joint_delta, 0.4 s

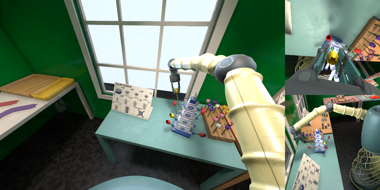R joints 111 1 38 52 -43 -96 28, 896 -70 287, -35 -29 -89, 9 -96 28, 27. Torso joints 651. Base. Camera 133 23 793, 76 21 -61, 27 -96 0

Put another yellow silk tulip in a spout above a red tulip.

R502504499512501509504497 B500500500
